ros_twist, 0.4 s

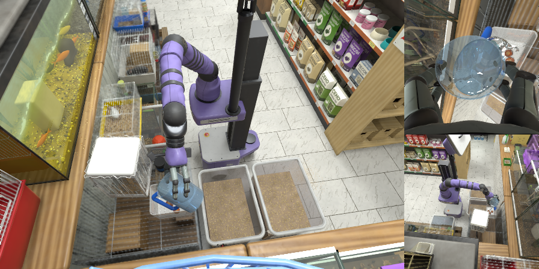R 270 669 1093, 12 63 -77, 28 -76 -58, 88, tips 19 -54 146, 18 51 147, -18 48 147, -18 -51 147. Camera 203 967 1828, -6 -56 -83, -99 13 -2

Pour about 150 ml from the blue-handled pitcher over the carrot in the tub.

twist: {linear: {x: 0.001, y: 0.000, z: 0.000}, angular: {x: 0.03, y: 0.07, z: 0.00}}
gripper: {position: 0.073}
thumb: {thumb_x: 0.000, thumb_y: 0.000, thumb_z: 0.000}
index: {index_x: 0.000, index_y: 0.000, index_z: 0.000}
middle: {middle_x: 0.000, middle_y: 0.000, middle_z: 0.000}
ring: {ring_x: 0.000, ring_y: 0.000, ring_z: 0.000}
